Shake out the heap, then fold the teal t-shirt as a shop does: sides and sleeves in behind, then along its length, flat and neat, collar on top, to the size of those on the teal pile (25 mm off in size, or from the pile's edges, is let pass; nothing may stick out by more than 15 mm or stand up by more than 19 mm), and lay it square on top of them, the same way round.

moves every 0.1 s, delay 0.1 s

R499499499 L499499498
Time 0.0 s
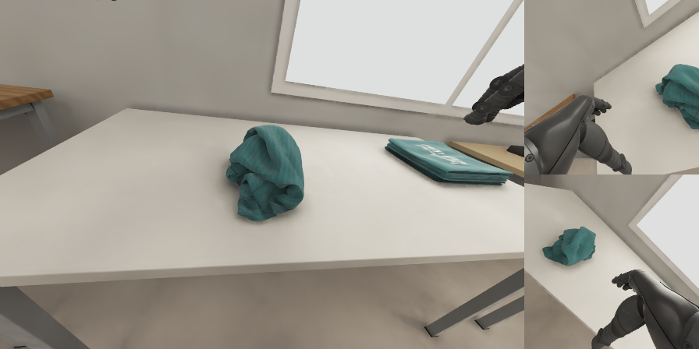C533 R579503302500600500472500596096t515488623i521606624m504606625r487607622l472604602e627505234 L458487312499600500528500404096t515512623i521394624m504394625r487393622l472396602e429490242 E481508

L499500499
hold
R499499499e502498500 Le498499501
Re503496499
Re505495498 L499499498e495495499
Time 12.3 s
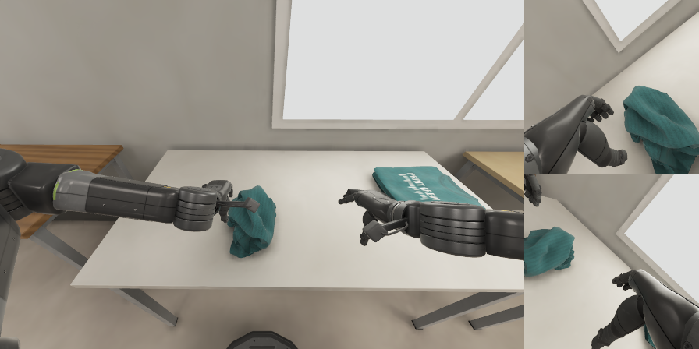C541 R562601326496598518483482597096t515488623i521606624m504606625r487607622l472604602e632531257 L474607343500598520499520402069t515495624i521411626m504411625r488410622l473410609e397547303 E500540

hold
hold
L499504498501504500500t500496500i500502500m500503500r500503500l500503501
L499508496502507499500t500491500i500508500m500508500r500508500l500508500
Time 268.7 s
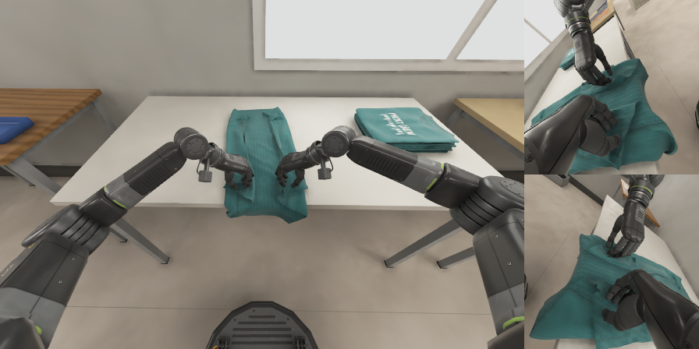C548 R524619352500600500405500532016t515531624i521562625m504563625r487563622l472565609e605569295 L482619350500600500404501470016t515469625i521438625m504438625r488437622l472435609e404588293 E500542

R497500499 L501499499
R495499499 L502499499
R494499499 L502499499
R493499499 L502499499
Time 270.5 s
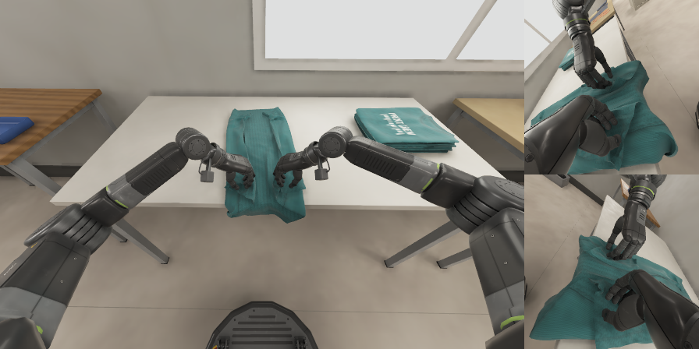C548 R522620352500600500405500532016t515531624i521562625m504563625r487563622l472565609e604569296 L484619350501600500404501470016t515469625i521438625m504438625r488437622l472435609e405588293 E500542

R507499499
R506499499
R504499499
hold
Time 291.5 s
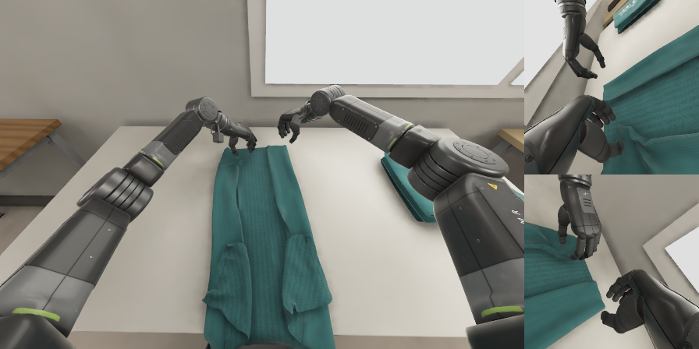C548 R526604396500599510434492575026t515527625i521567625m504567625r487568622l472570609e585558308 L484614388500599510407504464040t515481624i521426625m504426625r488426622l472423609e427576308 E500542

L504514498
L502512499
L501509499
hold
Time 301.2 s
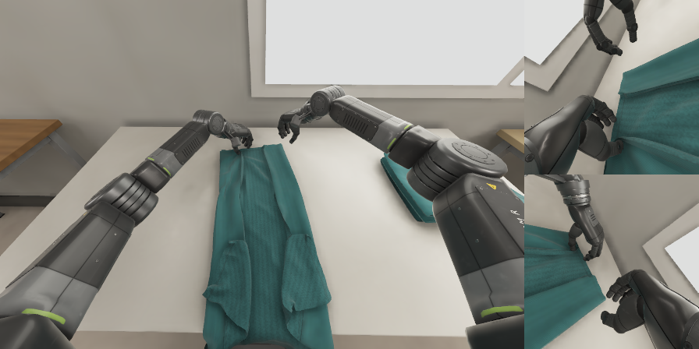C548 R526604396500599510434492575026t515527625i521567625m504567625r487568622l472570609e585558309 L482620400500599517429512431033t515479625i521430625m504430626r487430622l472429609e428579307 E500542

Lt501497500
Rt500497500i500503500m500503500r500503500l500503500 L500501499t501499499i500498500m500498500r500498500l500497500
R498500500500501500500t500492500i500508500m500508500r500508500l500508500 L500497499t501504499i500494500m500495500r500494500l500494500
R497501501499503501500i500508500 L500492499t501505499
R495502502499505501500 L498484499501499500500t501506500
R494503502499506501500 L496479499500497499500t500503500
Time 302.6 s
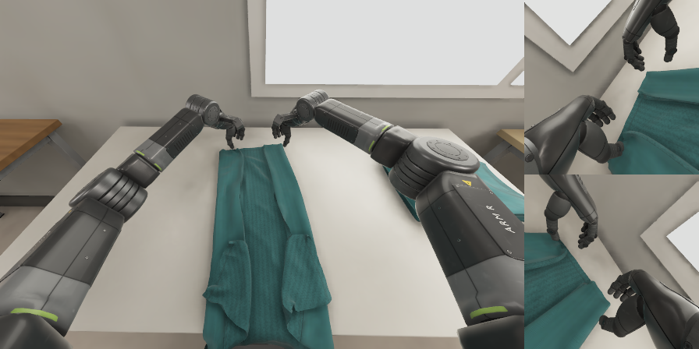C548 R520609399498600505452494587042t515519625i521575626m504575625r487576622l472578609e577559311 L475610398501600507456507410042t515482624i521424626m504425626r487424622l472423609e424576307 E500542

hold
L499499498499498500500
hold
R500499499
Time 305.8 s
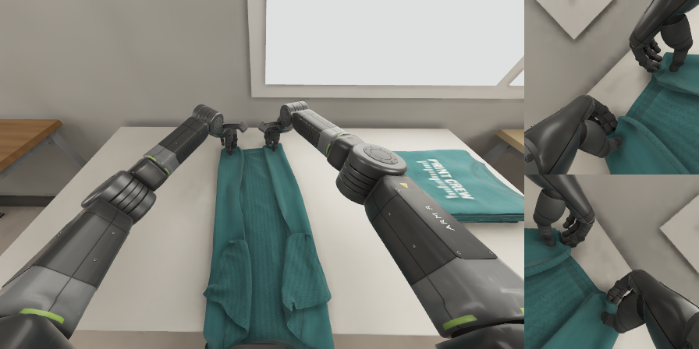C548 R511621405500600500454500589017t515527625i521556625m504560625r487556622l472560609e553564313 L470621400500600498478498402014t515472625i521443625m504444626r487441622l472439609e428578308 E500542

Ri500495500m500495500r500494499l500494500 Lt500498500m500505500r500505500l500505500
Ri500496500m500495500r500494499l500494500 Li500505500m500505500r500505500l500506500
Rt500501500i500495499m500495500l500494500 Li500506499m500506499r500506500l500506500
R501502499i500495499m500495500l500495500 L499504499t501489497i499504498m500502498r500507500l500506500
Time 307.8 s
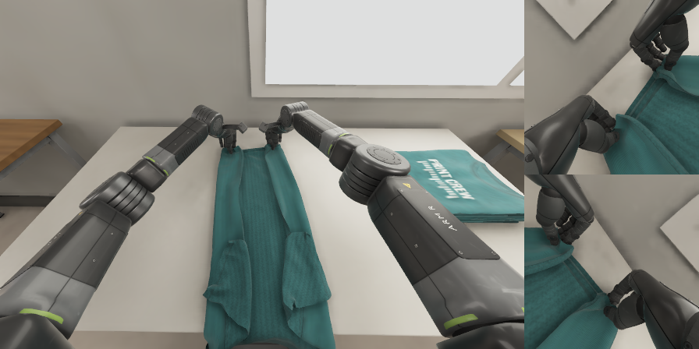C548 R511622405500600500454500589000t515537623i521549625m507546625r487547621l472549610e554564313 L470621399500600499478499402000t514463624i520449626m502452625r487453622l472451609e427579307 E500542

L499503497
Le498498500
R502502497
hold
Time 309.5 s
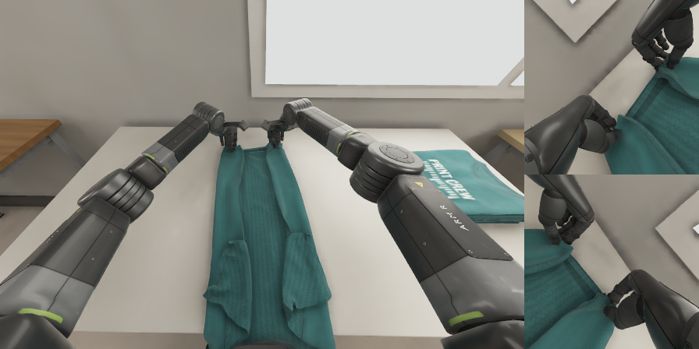C548 R513619404500600500454500589000t515537623i521549625m507546625r487547621l472549610e560563313 L471619399500600498478498402000t514463624i520449626m502452625r487453622l472451609e427577308 E500542

R503491498 L504492501
R503493498 L502494500
hold
hold
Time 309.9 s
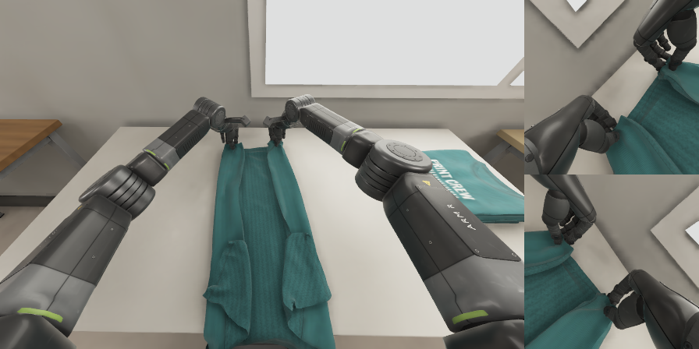C548 R515616403500600500454500589000t515537623i521549625m507546625r487547621l472549610e562562313 L472616400500600498478498402000t514463624i520449626m502452625r487453622l472451609e428575308 E500542

hold
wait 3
R499499499
hold
hold
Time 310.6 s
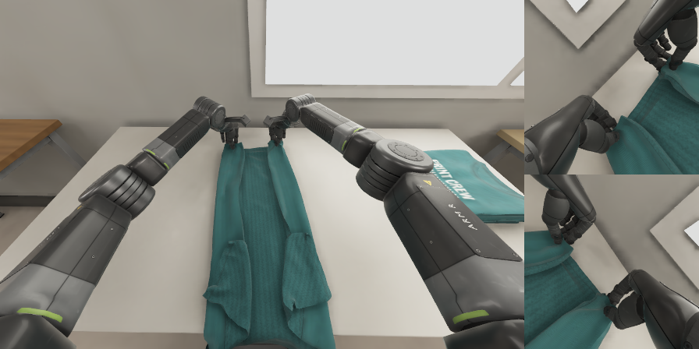C548 R515615403500600500454500589000t515537623i521549625m507546625r487547621l472549610e562562313 L472615400500600498478498402000t514463624i520449626m502452625r487453622l472451609e428575308 E500542

R500499498
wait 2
R500500498
R500501499 L500501499
R499503499 L500503498
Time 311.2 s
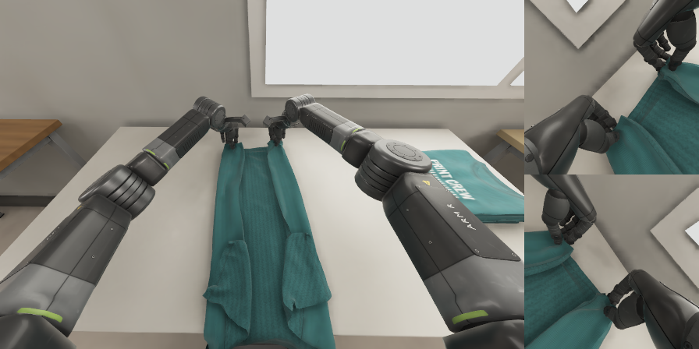C548 R514616403500600500454500589000t515537623i521549625m507546625r487547621l472549610e562562313 L472616400500600498478498402000t514463624i520449626m502452625r487453622l472451609e428575308 E500542

R498504499 L499506498
R498506499 L498506498
R498506500 L498507498
R498505500 L499505498
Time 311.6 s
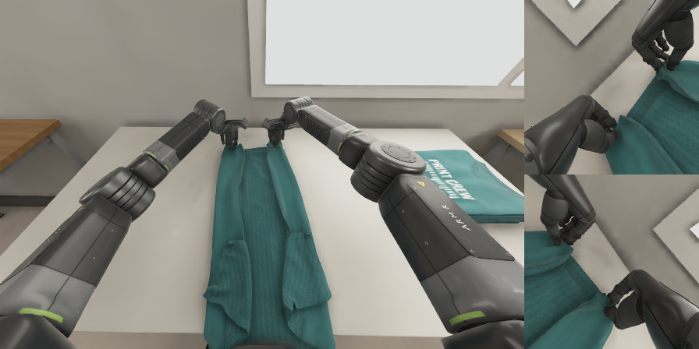C548 R514618404500600500454500589000t515537623i521549625m507546625r487547621l472549610e560563313 L472618399500600498478498402000t514463624i520449626m502452625r487453622l472451609e428576308 E500542

R498504499 L499504499
hold
L500500499
Li498522490
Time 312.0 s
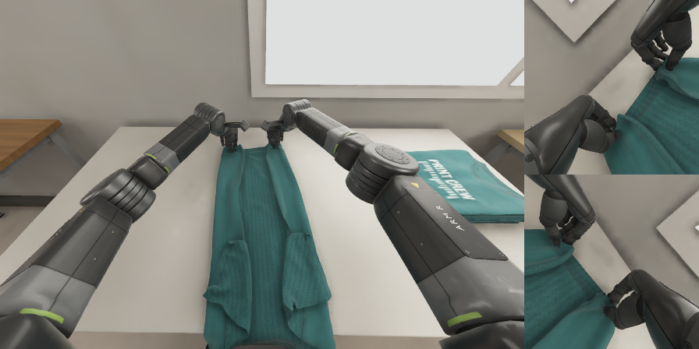C548 R513620404500600500454500589000t515537623i521549625m507546625r487547621l472549610e558564313 L471620399500600498478498402000t514463624i521449626m502452625r487453622l472451609e428577308 E500542

hold
hold
Lt505466484
Rt504529487i497481491m498492496l500501500 Lt505468485i497518491m503510495r500499500
Rt503517493i499493496m497503499r500508502l499507501 Lt504482492i499503498m502501497r499492501l499494501
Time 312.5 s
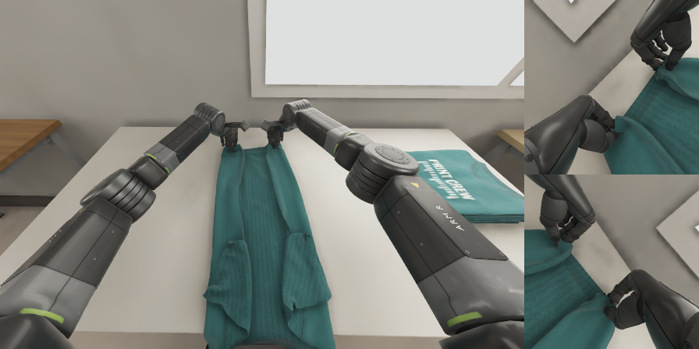C548 R513620404500600500454500589000t515537623i521549625m507546625r487547621l472549610e558564313 L471620399500600498478498402000t514462624i522451625m502451626r487453622l472451609e428577308 E500542

Rt501496499i500512500m497516501r498521502l499519501 Lt502504499i500486502m501486500r499485501l498480501
Rt500485501i500523501m498523501r499522501l499521500 Lt501517501i500478501m500477501r500479501l500478500
Rt500481501i499520500m499518500r501513499l501517499 Lt501521502i499481500m501480500r501485499
Rt500486502i499515500m499513500r502508499 Li499487498r501493499
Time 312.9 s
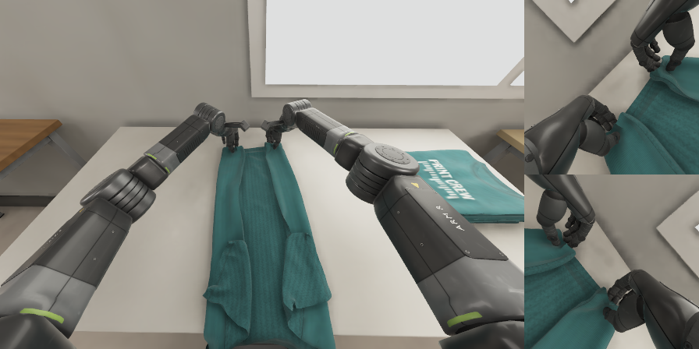C548 R513620404500600500454500589011t515534623i522559625m505560625r486564623l471565611e558564313 L472620399500600498478498402010t515464623i522440627m503439626r486439623l470435611e428577308 E500542

Rt500495501i499505500l501505499 Lt500506500i499495499r501494499l501495499
Li500499500
Rt500501500m500501500 Lt500499500r500496500
hold
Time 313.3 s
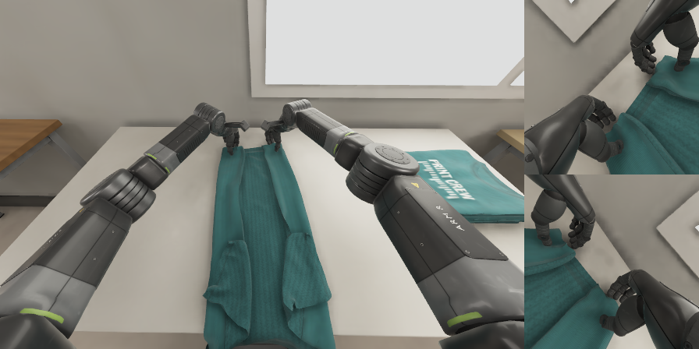C548 R513620404500600500454500589037t515521625i521573626m504572625r488572622l472575609e558564313 L472620399500600498478498402037t515479624i521427626m504427625r488428622l472425609e428577308 E500542

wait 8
R501496498t500499500m500501500r500502500l500501500 L500496498t500501500i500499500m500499500r500499500
R500493497 L500493497
R500491495e507494501 L500491495
R500492492 L499492492
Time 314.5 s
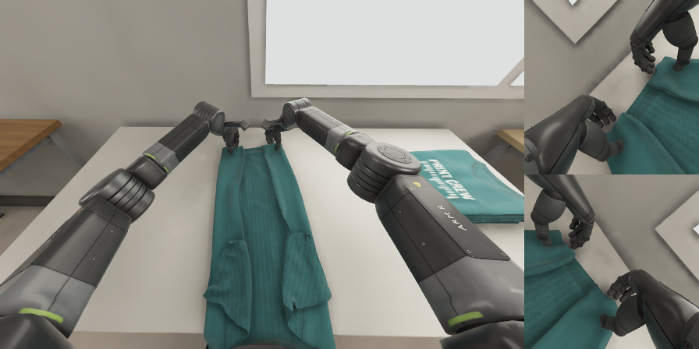C548 R513618404500600500454500589038t515521625i521573626m504573625r488574622l472576609e558563313 L471619399500600498478498402037t515479625i521427626m504427625r487426622l472425609e427577308 E500542

R499496490 L498496490
R498501489 L498501489
R498508492 L498507492
R500511496 L499511496
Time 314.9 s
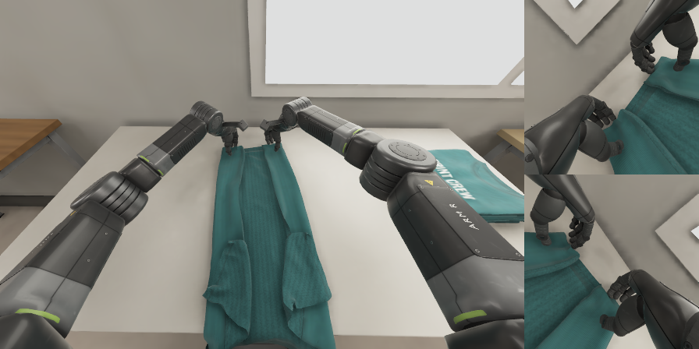C548 R512618401500600500454500589038t515521625i521573626m504573625r488574622l472576609e564562313 L471618395500600499478499402038t515479625i521427626m504426625r487426622l472425609e424578306 E500542

R500510498 L500511499
R500507498 L501508499
R500504498 L501504499
Ri501501499
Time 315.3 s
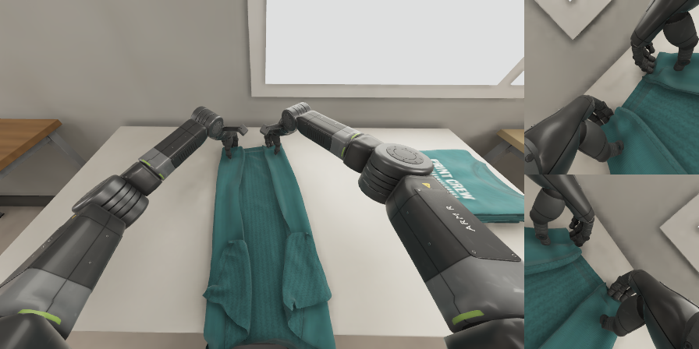C548 R512621401500600500454500589038t515521625i521573626m504573625r488574622l472576609e564564313 L471621395500600499478499402038t515480625i521427626m504426625r487426622l472425609e423580306 E500542

L500503499
R501503499
Rt501499500
Rt501505500i500497501m500495500r500494499l501494500 Lt500494500i500506500m500505500r500505500l500505500
R501502498
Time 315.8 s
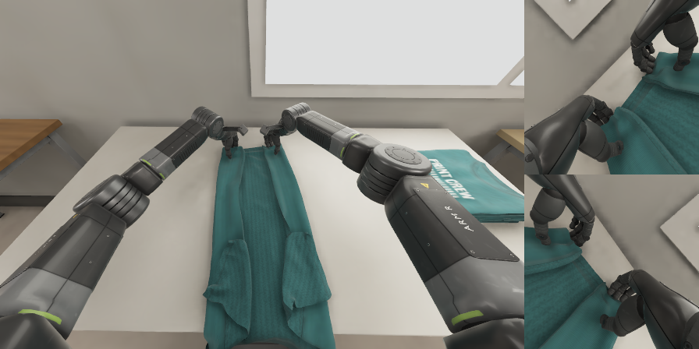C548 R512621401500600500454500589038t515521624i521573625m504573625r488574622l472576609e563564313 L471621396500600498478498402038t515480625i521427626m504427625r487426622l472425609e424580306 E500542

R501502497i500496500m500495500r500494500 L500503498i500507500m500505500r500505500l500505500
R502503497t500505500i500494500m500495500r500496500l500495500 Lt500494500i500507500m500505500r500505500l500505500
Rt500505500i500494500m500495500r500496500l500495500 L499503498t501494500i500507500m500505500r500505500l500505500
R501503497t500505500i500495500m500495500r500495500 Lt501493500i500507500m500505500r500505500l500505500
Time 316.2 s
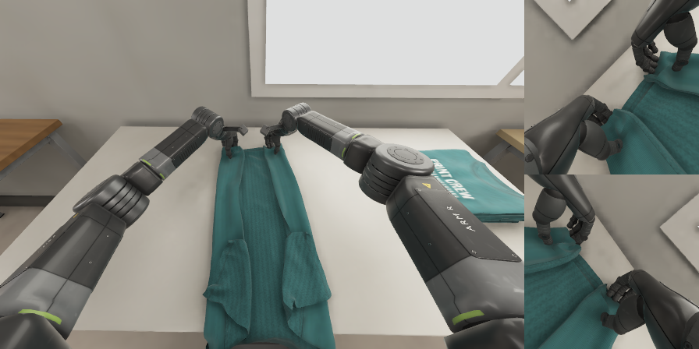C548 R512621400500600500454500589028t515525625i521568626m504567625r488567622l473568609e564564313 L471621396500600498478498402027t514477625i521436626m504433625r487433622l472432609e424580306 E500542

R501503497t500506500i500494500m500495500r500495500l500495500 Lt501492499i500507499m500505500r500505500l500505500
Rt500506500i500494500m500495500r500495500l500495500 L500504498t500492499i500508499m500505500r500505500l500505500
R502503498t500506500i500494500m500495500r500495500 Lt500497499i500507499m500505500r500506500l500505500
R502503497t500507500i500493500m500494500r500495500l500495500 Li500505500m500505500r500506500l500505500
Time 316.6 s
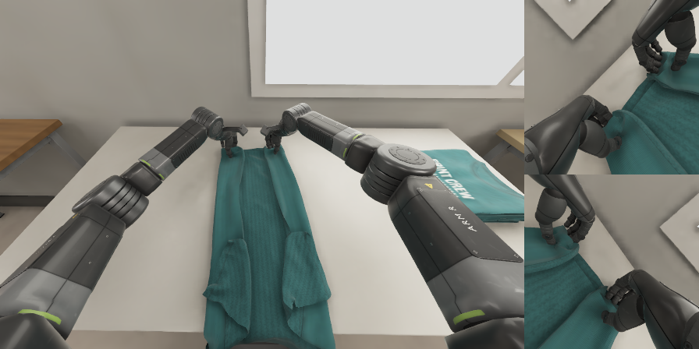C548 R512621400500600500454500589019t515528625i521562626m504561626r488561622l473562609e565564313 L470621395500600498478498402015t514472625i521444625m504440625r487439622l472438609e423580306 E500542

Rt500508499i500493499m500494499r500495500l500495500 L499503499i500505500m500505500r500506500l500505500
R502503498t500509499i500492499m500494500r500495500l500495500 L499503498i500505500m500505500r500506500l501505500
R502503498t500504499i499492499m500494500r500495500l500495500 Li500506499m500506500r500506500l501505500
R502503497m500495500r500495500l500495500 Li500506498m500506499r500506499l500505500
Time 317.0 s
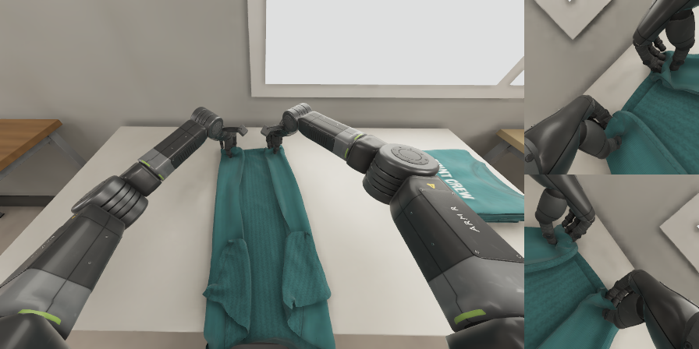C548 R513621399500600500454500589008t515533625i522555626m504554626r488555622l472556609e566564313 L470621395500600498478498402010t515472624i521448626m504445626r487447622l472444609e423580306 E500542

R502503497i500494499m500494499r500494500l500495500 L499503498m500506499r500506499l500505500
R502503497i500493498m500494499r500494500l500495500 L499503497t500497500i500501500m500501500l500505500
R502503497t502516495i499492497m501496498 Lt501485496i499507497m501503498
R503503496t503530489i498486494m501494496 Lt503472491i498514494m501506496
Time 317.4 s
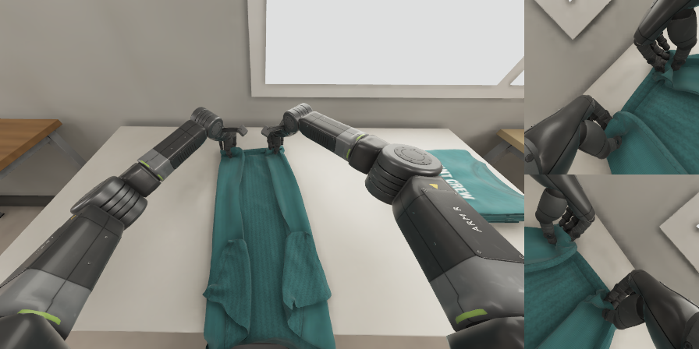C548 R513621399500600500454500589004t515531625i522551626m504550626r487549622l472550609e567564312 L470621395500600498478499402006t515471624i522451625m503449626r487453621l472450609e423580305 E500542

Rt505539482i498482491m501491494 Lt504465485i497519491m501510495
L500503498
Ri499481491 Lt505466485
Lm501509496
Ri499480491 Lt504466485m501510495
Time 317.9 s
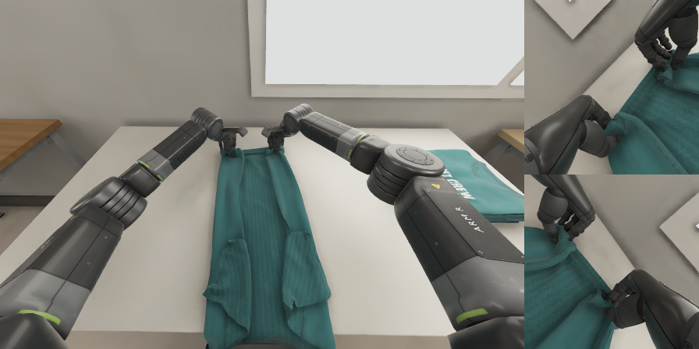C548 R513621398500600500454500589002t514535625i521552626m503551625r487548622l472549609e568564312 L470621394500600498478499402001t515468624i521453625m503451625r487453621l472452609e422580305 E500542

Lt504465485
R503501498 L501501499
R504499498m502489495 L501499499m503510495
R505496498t505537483 L503496499
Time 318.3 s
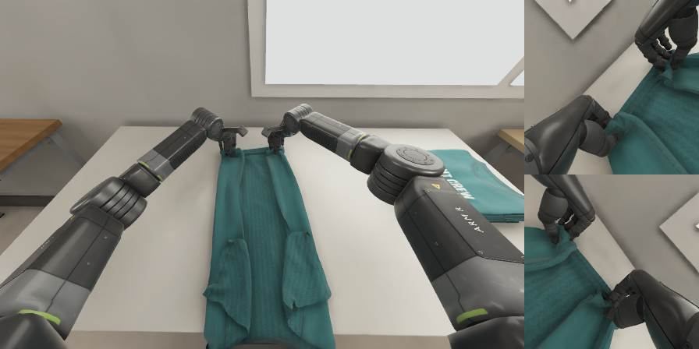C548 R513621398500600500454500589002t514535625i520552626m503551625r487548622l472549609e569564312 L470621394500600498478498402000t515467624i521452625m502452625r487453621l472452609e423580305 E500542

R506493498 L505492499t504465484
R506490498 L505490500
R505488497 L505489500
R505488497i499479490 L505489500
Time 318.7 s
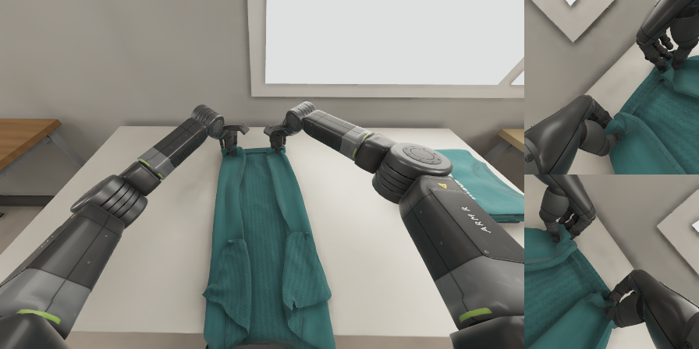C548 R515619397500600500454500589001t515536625i520552626m507551626r487548622l472549609e571563311 L472619394500600498478498402000t515467624i521452625m503452626r487453621l472452609e423579305 E500542

R505489498 L505488500
R504490498 L505489500
R504490498 L504490500
R504491498 L503492499
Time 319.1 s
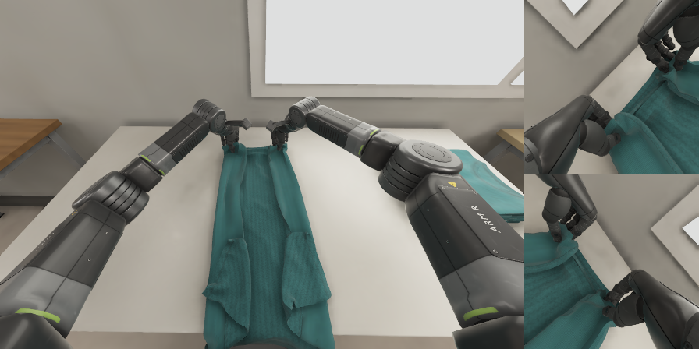C548 R517615397500600500454500589001t516535625i522552626m507552627r487548622l472549609e573561311 L474615395500600498478498402000t515467624i521452625m503452626r487453621l472452609e424577307 E500542

R503493498e501494500 L502493499
L502495499
hold
R500499499
